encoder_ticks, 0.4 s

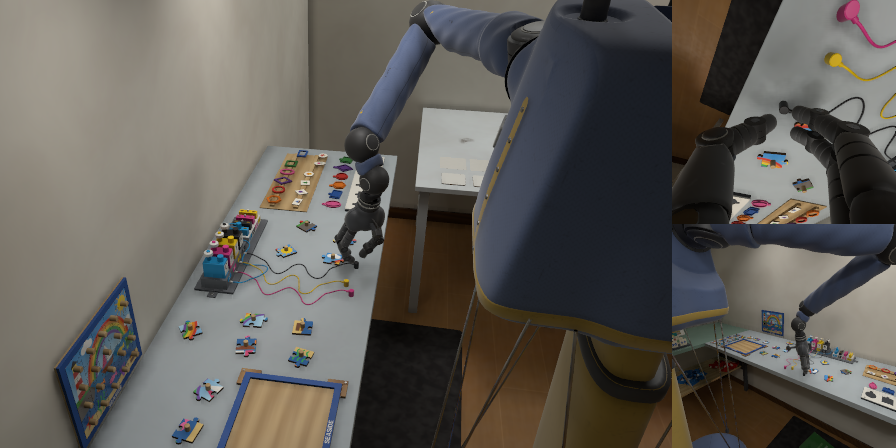R joints 79 68 -124 129 -56 -42 115, 439 -416 847, 16 -14 -98, 87 49 8, 18, tips 0 -21 176, 15 20 178, -15 20 178. Torso joints 874. Base. Camera 265 1012 1842, 14 -84 -53, -99 -17 1
2944,2817,635,3517,1410,1571,3354,18,0,-21,176,15,20,178,-15,20,178,874,0,0,2048

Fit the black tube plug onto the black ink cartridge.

2891,2820,674,3498,1429,1559,3318,19,0,-21,177,15,20,178,-15,20,178,874,0,0,2048
